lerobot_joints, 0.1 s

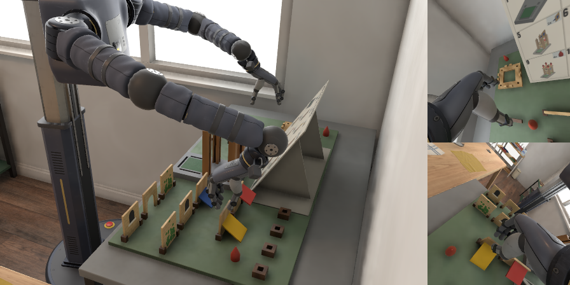R joints 80 35 -107 38 109 -107 -171, 535 -407 114, 0 0 -100, -99 11 0, 16, tips 15 32 124, 21 62 125, 4 62 125, -13 63 122, -28 65 109. L joints 63 47 -78 99 36 -72 73, 600 239 134, 0 -1 -100, -97 -26 0, 88, tips 15 5 125, 21 -97 127, 4 -99 125, -12 -100 122, -28 -100 105. Torso joints 763. Base. Camera 648 -1292 784, -14 87 -48, 99 17 2
{"right_j1.pos": 80.2, "right_j2.pos": 34.5, "right_j3.pos": -106.6, "right_j4.pos": 37.8, "right_j5.pos": 108.5, "right_j6.pos": -106.9, "right_j7.pos": -171.5, "right_grip.pos": 16, "right_thumb_x.pos": 15.2, "right_thumb_y.pos": 31.7, "right_thumb_z.pos": 124.4, "right_index_x.pos": 21.1, "right_index_y.pos": 62.2, "right_index_z.pos": 125.2, "right_middle_x.pos": 4.3, "right_middle_y.pos": 62.4, "right_middle_z.pos": 124.8, "right_ring_x.pos": -12.6, "right_ring_y.pos": 63.0, "right_ring_z.pos": 121.9, "right_little_x.pos": -27.9, "right_little_y.pos": 65.4, "right_little_z.pos": 109.5, "left_j1.pos": 63.4, "left_j2.pos": 47.2, "left_j3.pos": -77.5, "left_j4.pos": 99.0, "left_j5.pos": 36.3, "left_j6.pos": -71.7, "left_j7.pos": 73.0, "left_grip.pos": 92, "left_thumb_x.pos": 15.1, "left_thumb_y.pos": 5.3, "left_thumb_z.pos": 124.8, "left_index_x.pos": 20.7, "left_index_y.pos": -96.9, "left_index_z.pos": 126.8, "left_middle_x.pos": 4.1, "left_middle_y.pos": -99.2, "left_middle_z.pos": 125.2, "left_ring_x.pos": -12.4, "left_ring_y.pos": -100.1, "left_ring_z.pos": 121.6, "left_little_x.pos": -28.2, "left_little_y.pos": -99.6, "left_little_z.pos": 104.9, "t1.pos": 763.1, "forward.pos": 0.0, "left.pos": 0.0, "turn_left.pos": 0.0}

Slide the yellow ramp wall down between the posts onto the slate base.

{"right_j1.pos": 77.9, "right_j2.pos": 33.6, "right_j3.pos": -103.8, "right_j4.pos": 36.3, "right_j5.pos": 105.6, "right_j6.pos": -106.3, "right_j7.pos": -172.0, "right_grip.pos": 17, "right_thumb_x.pos": 15.3, "right_thumb_y.pos": 31.4, "right_thumb_z.pos": 124.5, "right_index_x.pos": 21.0, "right_index_y.pos": 62.3, "right_index_z.pos": 125.0, "right_middle_x.pos": 4.3, "right_middle_y.pos": 62.6, "right_middle_z.pos": 124.9, "right_ring_x.pos": -12.6, "right_ring_y.pos": 63.0, "right_ring_z.pos": 122.0, "right_little_x.pos": -27.8, "right_little_y.pos": 65.3, "right_little_z.pos": 109.4, "left_j1.pos": 63.5, "left_j2.pos": 47.3, "left_j3.pos": -77.5, "left_j4.pos": 99.1, "left_j5.pos": 36.4, "left_j6.pos": -71.9, "left_j7.pos": 73.0, "left_grip.pos": 92, "left_thumb_x.pos": 15.3, "left_thumb_y.pos": 5.5, "left_thumb_z.pos": 124.7, "left_index_x.pos": 20.8, "left_index_y.pos": -101.4, "left_index_z.pos": 125.0, "left_middle_x.pos": 4.1, "left_middle_y.pos": -99.8, "left_middle_z.pos": 125.2, "left_ring_x.pos": -12.5, "left_ring_y.pos": -100.8, "left_ring_z.pos": 121.6, "left_little_x.pos": -28.2, "left_little_y.pos": -100.1, "left_little_z.pos": 104.5, "t1.pos": 762.2, "forward.pos": 0.0, "left.pos": 0.0, "turn_left.pos": 0.0}
